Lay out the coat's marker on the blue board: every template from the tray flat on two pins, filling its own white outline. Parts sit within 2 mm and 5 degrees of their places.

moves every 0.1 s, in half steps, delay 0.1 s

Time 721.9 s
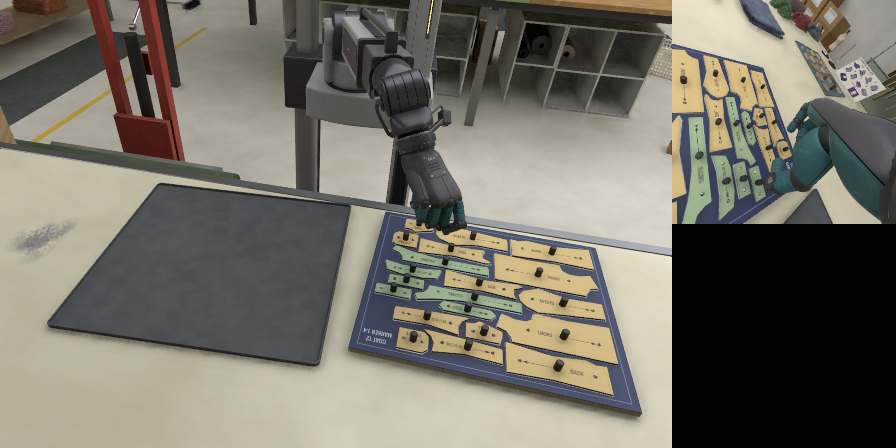C539 R548621411500600500550500413023t516518606i517578605m506536586r491531578l482532570e529576457

R487480507
R492490503
hold
hold
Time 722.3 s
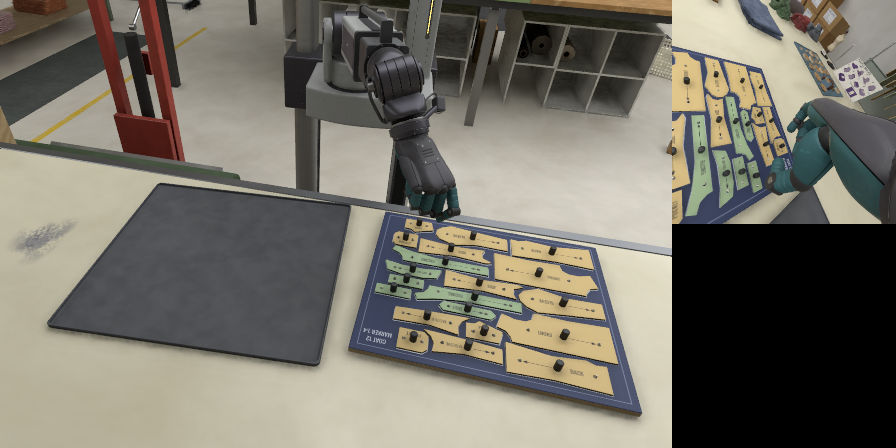C539 R546618413499600500550500413023t516518606i517578605m506536586r491531578l482532570e527572459

R498500498500500498500
hold
hold
hold
hold
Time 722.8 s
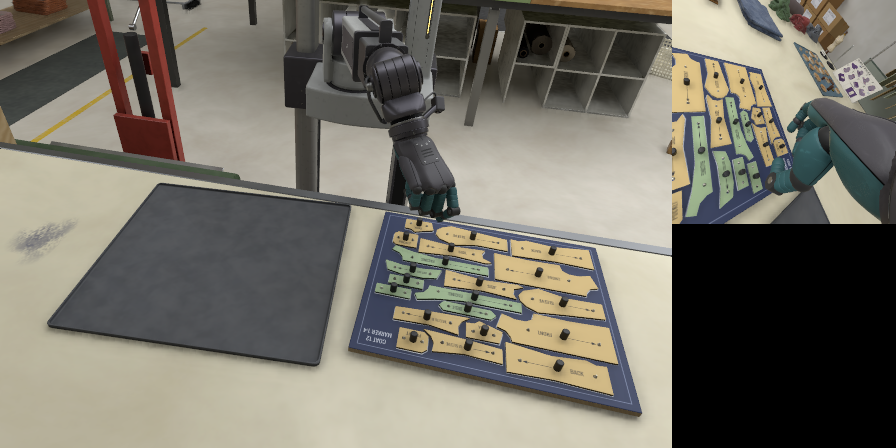C539 R546618413500600500550500413023t516518606i517578605m506536586r491531578l482532570e526572459

hold
hold
hold
hold
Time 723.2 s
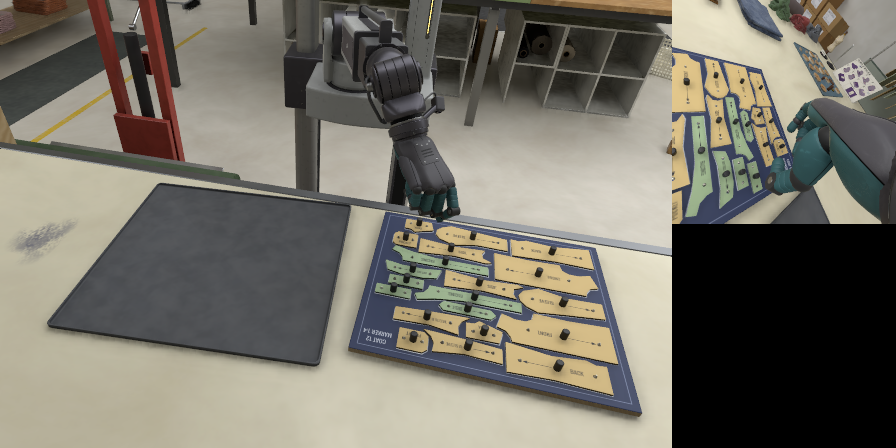C539 R546618413500600500550500413023t516518606i517578605m506536586r491531578l482532570e526572459

hold
hold
